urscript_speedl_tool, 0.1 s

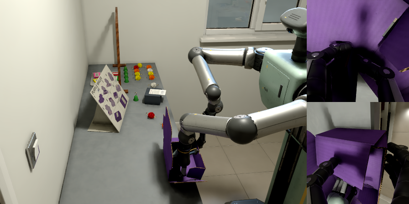R 198 897 1185, -53 84 -13, 84 54 5, 89, tips 0 -47 145, 23 60 147, 0 59 147, -23 60 147. L 131 961 999, -11 99 1, 46 6 -89, 0, tips 0 -1 141, 23 -21 145, 0 -15 146, -23 -19 146. Base. Camera 981, 1 49 87, 100 -1 0

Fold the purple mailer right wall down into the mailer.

speedl(in_tool([-0.018, 0.010, 0.030, -0.16, 0.07, -0.01]), a=5) # right
rq_move(73) # right
set_thumb([0.000, -0.033, 0.005]) # right
set_index([0.000, -0.012, -0.001]) # right
set_middle([0.000, -0.011, -0.001]) # right
set_ring([0.000, 0.000, 0.000]) # right
speedl(in_tool([0.000, 0.000, 0.000, 0.00, 0.00, 0.00]), a=5) # left
rq_move(255) # left
set_thumb([0.000, 0.000, 0.000]) # left
set_index([0.000, 0.000, 0.000]) # left
set_middle([0.000, 0.000, 0.000]) # left
set_ring([0.000, 0.000, 0.000]) # left
set_base([0.000, 0.000, 0.00])
